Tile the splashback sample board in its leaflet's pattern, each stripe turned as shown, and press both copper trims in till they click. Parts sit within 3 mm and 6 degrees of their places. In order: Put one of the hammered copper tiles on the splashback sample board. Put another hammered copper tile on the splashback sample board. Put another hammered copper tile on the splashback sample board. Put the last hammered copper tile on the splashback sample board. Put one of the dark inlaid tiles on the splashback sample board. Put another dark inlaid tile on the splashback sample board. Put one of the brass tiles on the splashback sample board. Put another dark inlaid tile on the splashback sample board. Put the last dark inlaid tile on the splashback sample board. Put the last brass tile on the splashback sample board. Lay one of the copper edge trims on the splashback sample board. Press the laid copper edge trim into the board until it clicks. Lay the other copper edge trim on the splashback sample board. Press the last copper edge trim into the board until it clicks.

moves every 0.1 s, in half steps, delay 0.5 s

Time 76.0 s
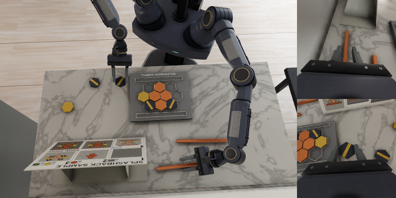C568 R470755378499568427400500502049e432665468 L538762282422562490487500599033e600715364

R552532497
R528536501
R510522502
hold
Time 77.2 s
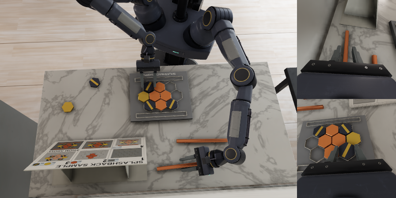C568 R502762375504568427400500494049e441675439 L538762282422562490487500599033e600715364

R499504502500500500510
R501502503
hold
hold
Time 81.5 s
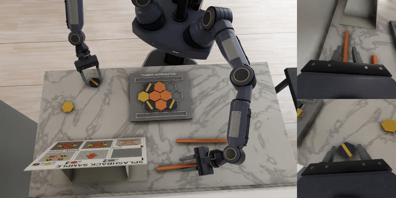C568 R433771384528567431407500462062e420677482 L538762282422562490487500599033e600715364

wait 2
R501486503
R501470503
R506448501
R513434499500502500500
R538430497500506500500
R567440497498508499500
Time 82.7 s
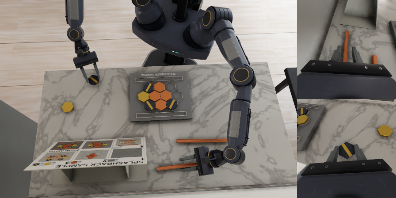C568 R434761384527567431407500463049e425669483 L538762282422562490487500599033e600715364

R604498494498510499500
R604498494498508499500
R607500495500508500500e511506432
R605498495500510500500
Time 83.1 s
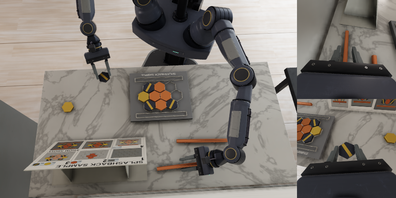C568 R451752383523567429405500469049e433661483 L538762282422562490487500599033e600715364

R604498494500512500500
R605500495500510500500
R607498495500510500500
R605498495500510500500
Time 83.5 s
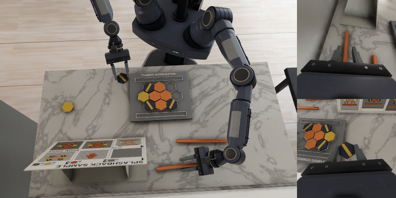C568 R473752381518567428403500476049e434661475 L538762282422562490487500599033e600715364

R602502493500510500500
R599508494500510500500
R592518495498508499500
R578530498
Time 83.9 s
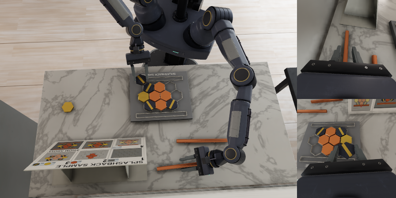C568 R493752380513567427401500483049e439663457 L538762282422562490487500599033e600715364

R545540498500502500500
R519542502
R505526502
hold
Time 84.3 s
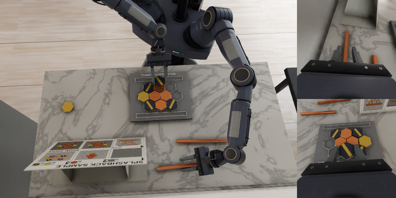C568 R518753378506567426400500492049e453667436 L538763282422562490487500599033e600715364

hold
R498498504
hold
hold
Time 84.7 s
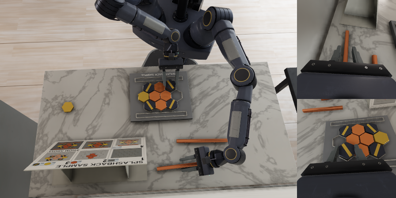C568 R529760377504567426400500494049e464675423 L538763282422562490487500599033e600715364

R497498503
hold
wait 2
R501504503
R501510503
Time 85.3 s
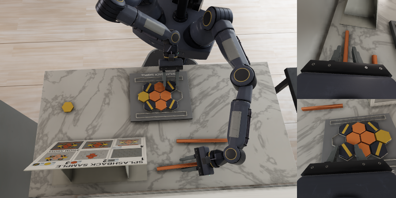C568 R529762377505567426400500494049e464676422 L538763282422562490487500599033e600715364

R501512503
R498510504
R498506504
R498504504500502500510
hold
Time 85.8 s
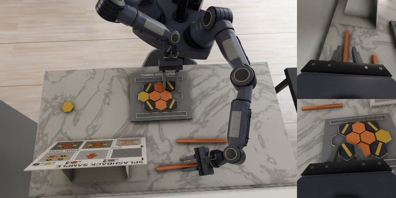C568 R529763377505567426400500494049e464676422 L538763282422562490487500599033e600715364

R499500502
hold
hold
hold
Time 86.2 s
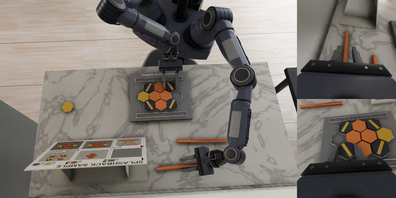C568 R529765377505567426400500494049e465678420 L538763282422562490487500599033e600715364

hold
hold
hold
R495486502
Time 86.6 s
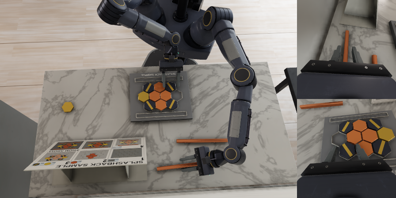C568 R530765377505567426400500494058e465678420 L538763282422562490487500599033e600715364

R493472501499500502509
R480456500499502502500
R469446497
R439454490498506499500
R412470487498510499500
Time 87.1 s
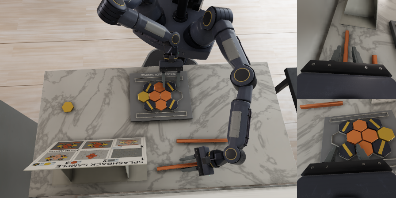C568 R530765377505567426400501494058e465678420 L538763282422562490487500599033e600715364

R395486484498512499500e435488557
R395494484497512501500e440496550
R394498481497514501500
R392498482497514501500
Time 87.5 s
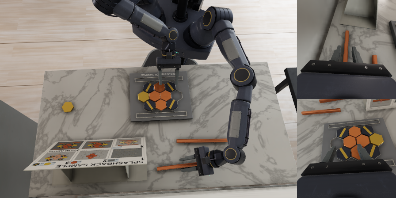C568 R525756376503567426400500495067e461671427 L538763282422562490487500599033e600715364

R390498481497514501500
R392498482497514501500
R394498483500514500500
R395498484500514500500
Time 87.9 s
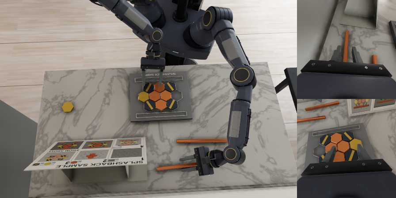C568 R503753372497566425400500504067e449668439 L538763282422562490487500599033e600715364

R396498482497514501500
R392500482497514501500
R392498482497514501500
R395498484497514501500
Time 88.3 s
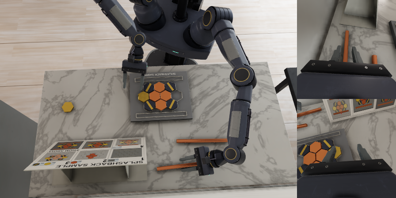C568 R483753368490565424401500513067e440666449 L538763282422562490487500599033e600715364

R396498482497514501500
R396498482497514501500
R392498482497514501500
R394498483498514499500
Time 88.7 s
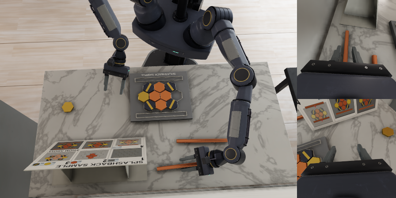C568 R457753363481564426403500525067e435666457 L538763282422562490487500599033e600715364

R395500484498514499500
R397504485497514501500
R408516485497512501500
R420528488499508502500
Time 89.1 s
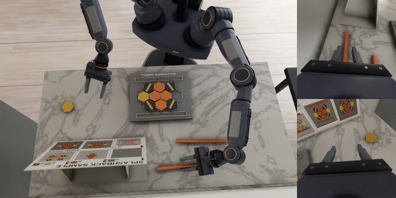C568 R435753359473563427406500534067e432668461 L538763282422562490487500599033e600715364

R449538492499504502500
R477540498
R493526501
hold
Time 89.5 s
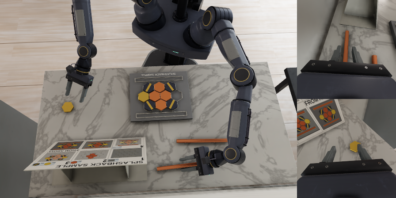C568 R412754355466562429410500544067e430671460 L538762282422562490487500599033e600715364

hold
hold
hold
hold
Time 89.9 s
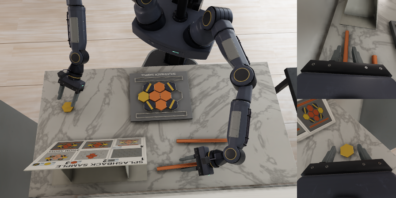C568 R403762353464562430411500546067e425678458 L538763282422562490487500599033e600715364

R504500502
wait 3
R494514493
R489530484500498500500
R492536488
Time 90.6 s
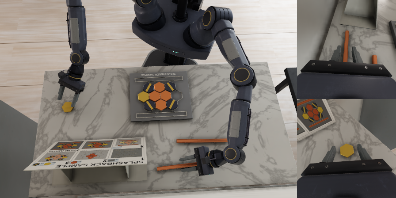C568 R403763353464561430411500546067e425679457 L538762282422562490487500599033e600715364

R495528496500498500474
R499516502
R502506501
hold
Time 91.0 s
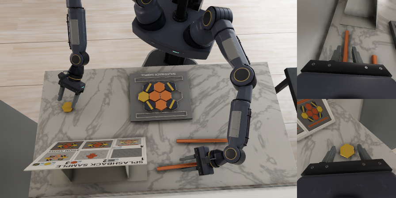C568 R402765352464561430411500546067e424681457 L538762282422562490487500599033e600715364

hold
hold
hold
hold
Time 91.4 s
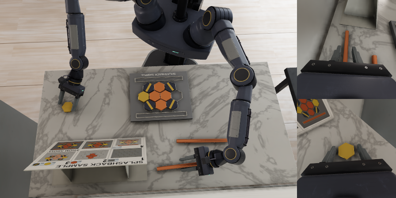C568 R401770350465562430411500545067e422686455 L538762282422562490487500599033e600715364

hold
R501486503500500500490
R501470503
R504448502
R511430505500498500500
R539426506500494500500
